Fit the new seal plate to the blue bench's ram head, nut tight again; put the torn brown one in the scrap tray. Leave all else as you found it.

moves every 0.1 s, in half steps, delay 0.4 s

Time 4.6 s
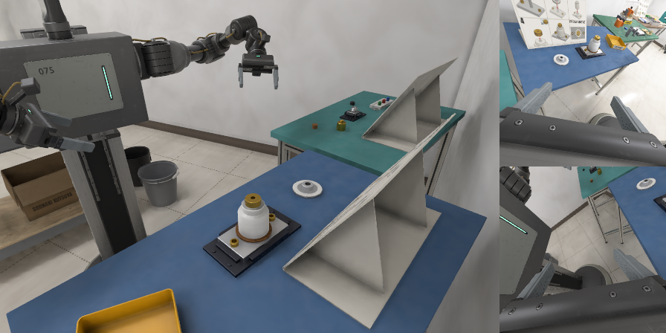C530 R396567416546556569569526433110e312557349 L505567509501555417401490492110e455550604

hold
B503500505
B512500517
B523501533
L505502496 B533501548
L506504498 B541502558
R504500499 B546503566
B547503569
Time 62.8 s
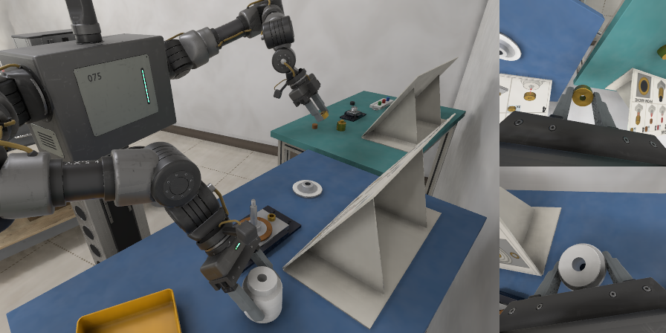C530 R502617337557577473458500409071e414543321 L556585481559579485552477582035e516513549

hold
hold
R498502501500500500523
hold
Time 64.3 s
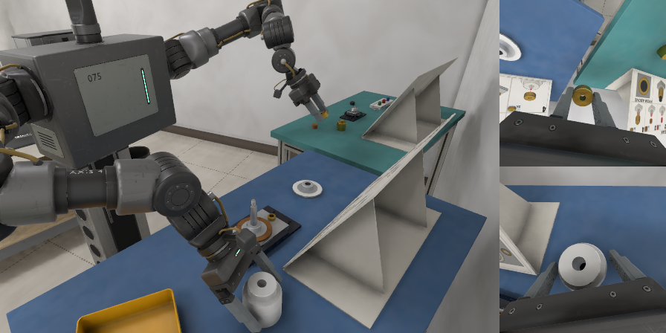C530 R502618338558577473458500409094e414544322 L556585481559579485552477582035e516513549

R472408555501492502500
R472426578500486503500
R472446595500482503500
R475468608500480503500e534446537
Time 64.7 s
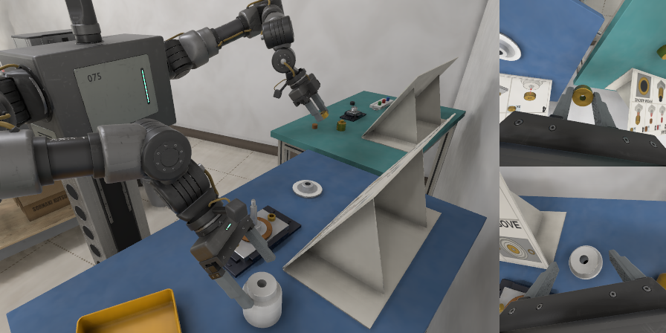C530 R498601342559577474459500409094e412532321 L556585481559579485552477582035e516513549

R478486616500478503500e541444547
R481498619500476503500e548458552
R483510615501478504500e551480549
R491530596502480503500
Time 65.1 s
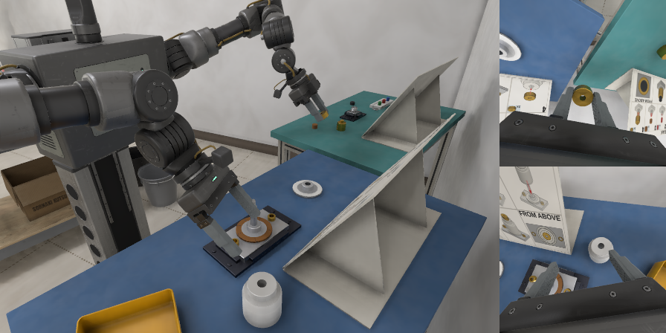C530 R493590359560577481469500405094e416521326 L556585481559579485552477582035e516513549

R498552572501484502500
R503556540
R505544516
R504526505
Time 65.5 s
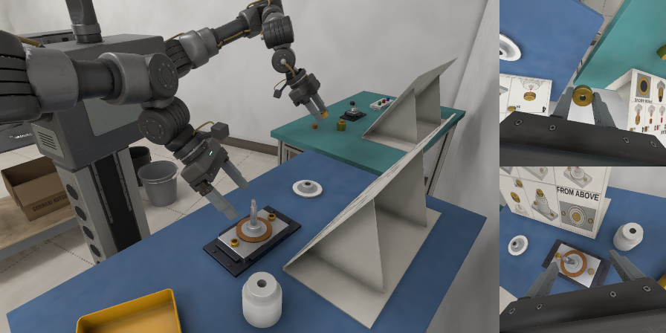C530 R490591381561579490484500401094e426516335 L556585481559579485552477582035e516513549

hold
hold
hold
hold
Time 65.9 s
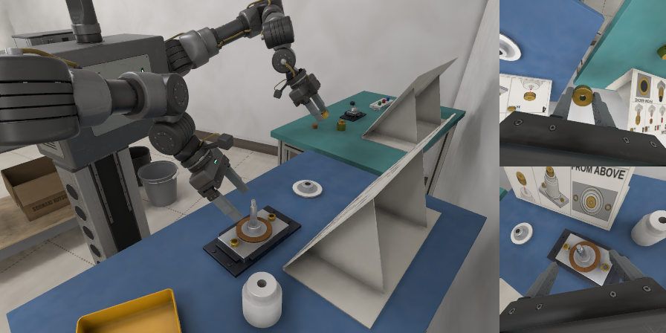C530 R491601387561579492488500401094e431523338 L556585481559580485552477582035e516513549

R512516499500500500462
R522536498
R530554497
R532556495
R526550498
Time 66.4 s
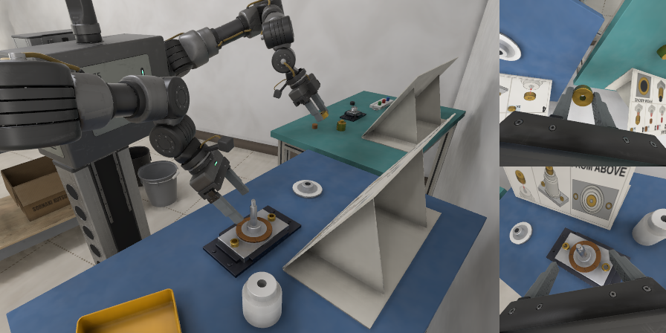C530 R491601387561579492488500401094e431525338 L556585481559579485552477582035e516513549

R514534499
R506518501
hold
R500500500
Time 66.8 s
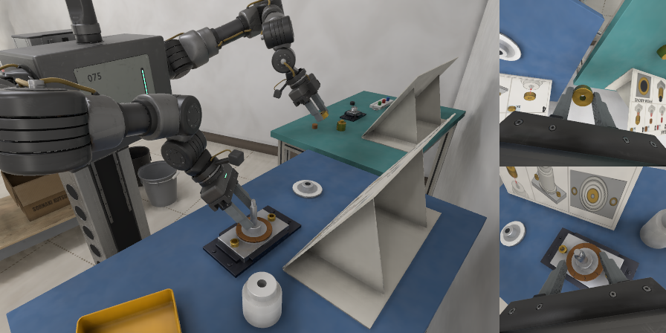C530 R497611386561579492488500401056e433535338 L556585481559579485552477582035e516513549

hold
hold
R500500500500500500460
R500500500500500500460
